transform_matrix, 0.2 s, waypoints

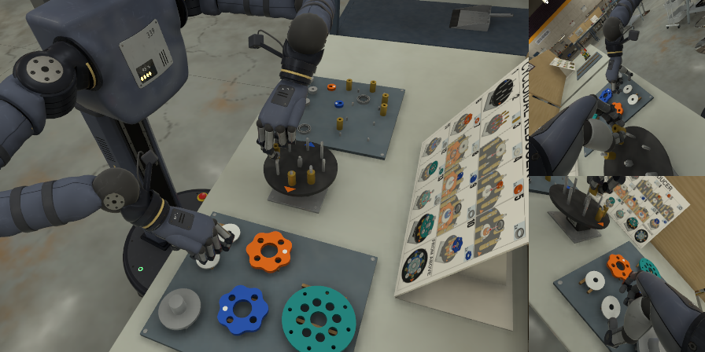R 449 -286 32, 0 0 -100, 90 43 0, 32, tips 15 15 108, 16 79 109, 6 43 75, -10 40 66, -22 39 60. L 492 -71 141, -2 -6 -100, 0 100 -6, 6, tips 15 -36 125, 24 -56 125, 5 -58 125, -10 -43 56, -22 -42 51. Base. Camera 830 -571 707, -41 55 -73, 85 51 -9
right matrix: -0.426 0.905 0.002 0.449 0.905 0.426 0.000 -0.286 -0.001 0.001 -1.000 0.032; gripper: 0.032; thumb: 0.015 0.015 0.108; index: 0.016 0.079 0.109; middle: 0.006 0.043 0.075; ring: -0.010 0.040 0.066; little: -0.022 0.039 0.060
left matrix: -1.000 -0.004 -0.016 0.492 -0.003 0.998 -0.059 -0.071 0.016 -0.059 -0.998 0.141; gripper: 0.006; thumb: 0.015 -0.036 0.125; index: 0.024 -0.056 0.125; middle: 0.005 -0.058 0.125; ring: -0.010 -0.043 0.056; little: -0.022 -0.042 0.051
base: 0.000 0.000 0.000

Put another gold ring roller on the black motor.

right matrix: -0.426 0.905 0.002 0.449 0.905 0.426 0.000 -0.286 -0.001 0.002 -1.000 0.033; thumb: 0.015 0.014 0.108; middle: 0.006 0.044 0.075; ring: -0.010 0.041 0.066; little: -0.021 0.039 0.060
left matrix: -1.000 -0.002 0.021 0.490 -0.003 0.999 -0.048 -0.069 -0.021 -0.048 -0.999 0.140; gripper: 0.000; thumb: 0.014 -0.049 0.120; index: 0.023 -0.053 0.124; middle: 0.005 -0.047 0.120; ring: -0.010 -0.043 0.055; little: -0.021 -0.041 0.052
